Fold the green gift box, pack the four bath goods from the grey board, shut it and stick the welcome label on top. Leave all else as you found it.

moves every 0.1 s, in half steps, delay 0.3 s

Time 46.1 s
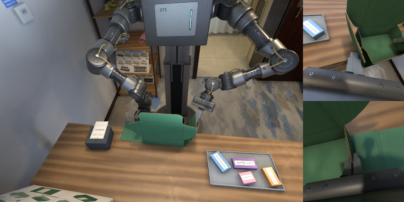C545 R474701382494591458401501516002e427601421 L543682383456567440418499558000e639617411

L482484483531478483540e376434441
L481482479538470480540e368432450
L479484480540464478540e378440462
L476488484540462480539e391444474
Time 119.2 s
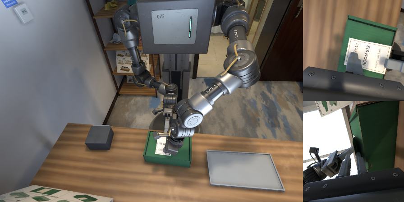C545 R503681364483514403502599514016e469670471 L501685346466594506518500598000e572589369

R466466557500500500540
R446454556500500500540 L502504500
R427448549500500500540e444500558 L503494509
R416446541498502500534e440496555 L505482521
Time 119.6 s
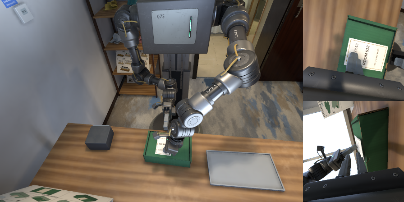C545 R502678375483514403503599514016e468670478 L501685346466594506518500598000e572589369

R417450535 L506482537
R424454530 L509492546
R442466523 L508514540
R457474515 L504524523
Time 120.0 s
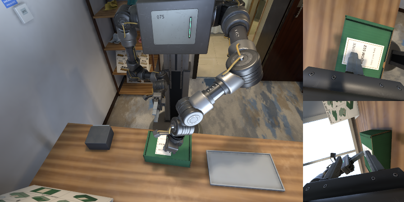C545 R488668384483515403503599514070e457671489 L501683348466594506518500598000e573588368

R476486508 L501522508
L502506502
L503494509
L505482519
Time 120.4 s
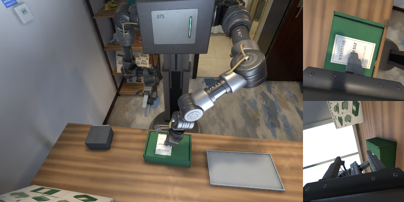C545 R477661389482514403503599514070e447669495 L502685355466594506518500598000e577589368

L505482533
L507494546
L505514541
L504524523
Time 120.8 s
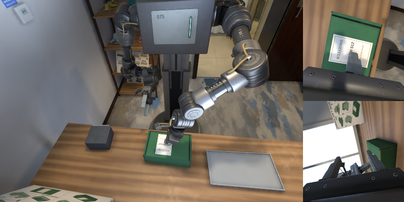C545 R477661389482514403503599514070e446669495 L503684357466594506518500598000e578588368

L503520509
hold
hold
L502482500
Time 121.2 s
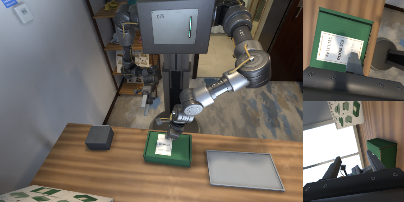C545 R477661389482514403503599513070e446669495 L504686364466594506518500598000e581590368

L508456501500500498540
L530440501500500500540e534450491
Re496500497 L558444505500500500540e562450494
L590452506502500500540e591456499
L605454505502500500540e603456504
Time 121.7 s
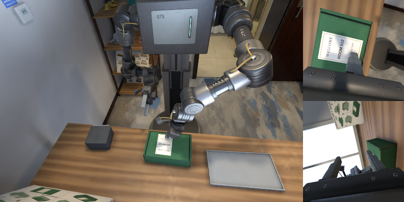C545 R477661389482514403503599514070e446669495 L505682364467594506518500598000e582587367

L612460506502500500526e612462512
L610456508500500500500
L606460509
L600460506
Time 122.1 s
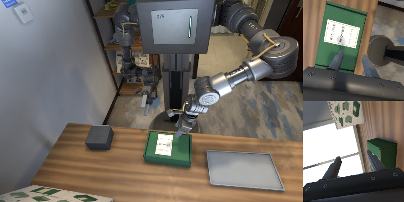C545 R477661389482514403503599513070e446669495 L520672365466594506517500598058e598578367

L580470505
L556478503
L530490503
hold
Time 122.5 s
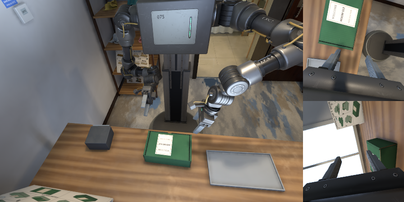C545 R477661389482514403503599513070e446669495 L541664366466594506517500598070e619571371

hold
hold
hold
hold
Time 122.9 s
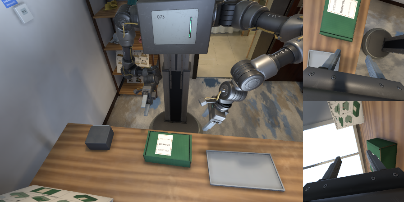C545 R477661389482514403503599513070e446669495 L549661367466594506517500598070e627569374

hold
hold
hold
hold
